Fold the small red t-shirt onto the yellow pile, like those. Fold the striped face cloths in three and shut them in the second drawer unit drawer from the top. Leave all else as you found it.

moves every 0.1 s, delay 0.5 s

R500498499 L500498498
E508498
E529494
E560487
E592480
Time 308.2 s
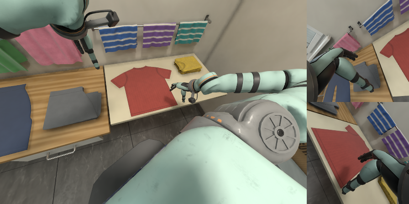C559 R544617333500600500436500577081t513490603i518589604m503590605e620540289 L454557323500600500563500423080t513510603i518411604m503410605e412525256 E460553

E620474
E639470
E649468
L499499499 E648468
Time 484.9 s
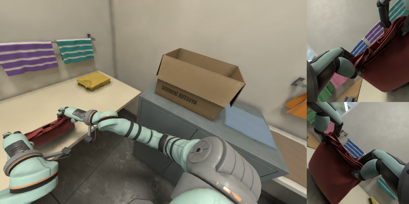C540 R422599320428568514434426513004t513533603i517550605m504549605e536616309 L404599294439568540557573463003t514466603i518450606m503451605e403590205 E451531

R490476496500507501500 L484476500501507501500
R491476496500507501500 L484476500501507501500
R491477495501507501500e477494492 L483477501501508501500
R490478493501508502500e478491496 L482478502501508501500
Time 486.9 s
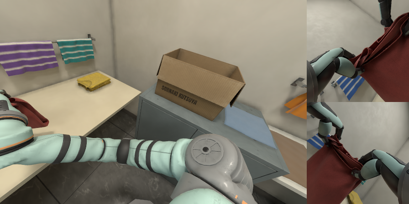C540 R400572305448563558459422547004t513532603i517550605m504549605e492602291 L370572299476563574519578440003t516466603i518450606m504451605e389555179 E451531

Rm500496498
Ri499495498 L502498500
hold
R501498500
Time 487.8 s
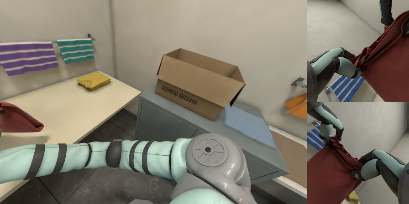C540 R398572301455562564463422550004t512532603i517549605m503549605e487598288 L367571299484562577513578439003t516466603i518450606m504452605e389558179 E451531

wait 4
B502500497
B508502488
B517506476
B527509465
B535510454
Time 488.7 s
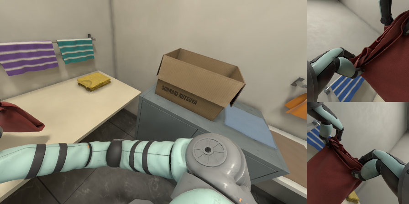C540 R399572301455562564463422550004t512532603i517549605m503549605e488599288 L367571299484562577513578439003t516466603i518450606m504452605e389558179 E451531

B542512444
B548514437
B553514431
B556514427
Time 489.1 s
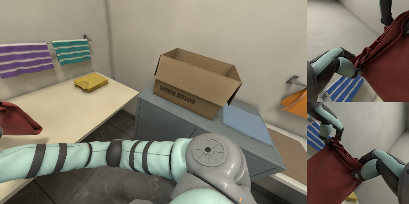C540 R398571302454562564464422550004t512532603i517549605m503549605e485599290 L366571300484562577513578439003t516466603i518450606m504452605e385558183 E451531

B557515425
B557515425
B555515428
B551514433
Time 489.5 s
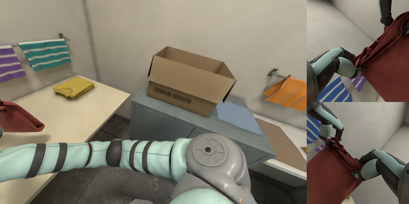C540 R398572302455562564463422550004t512532603i517549605m503549605e487599291 L367572300484562577513578439003t516466603i518450606m504452605e385558185 E451531

B546513439
B540511448
B532509458
B523507469
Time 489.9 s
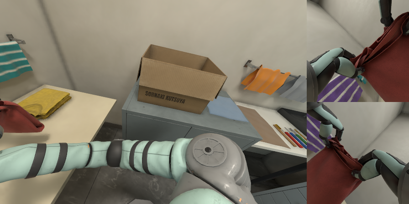C540 R399572302455562564463422550004t512532603i517549605m503549605e488599290 L367572299484562577513578439003t516467603i518450606m504452605e386558184 E451531

B514504481
B506502492
hold
hold
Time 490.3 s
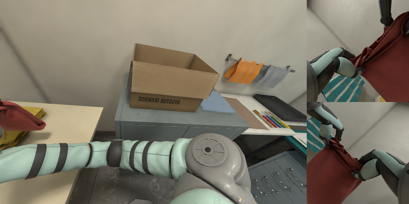C540 R399572301455562564463422551004t512532603i517549605m503549605e489599289 L368572299484562577513578439003t516467603i518450606m504452605e388557181 E451531

hold
hold
hold
hold
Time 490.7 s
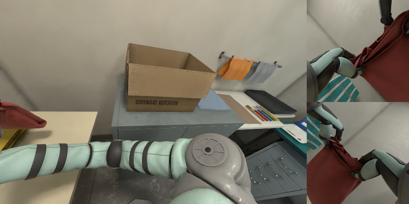C540 R399571301454562564463422550004t512532603i517549605m503549605e488599287 L368571299484562577513578439003t516467603i518450606m504452605e389557178 E451531

hold
hold
hold
E512499
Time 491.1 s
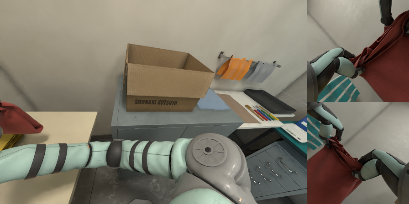C540 R399572302455562564463422550004t512532603i517549605m503549605e488598288 L367572299484562577513578439003t516467603i518450606m504452605e389558179 E451531

E537497
E570494
E602491
E626488
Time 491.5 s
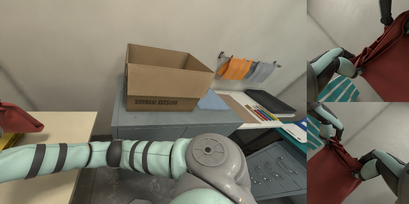C540 R399571301454562564463422550004t512532603i517549605m503549605e488599288 L367571299484562577513578439003t516467603i518450606m504452605e389558179 E451531

E639487
E640487
E628489
E604491
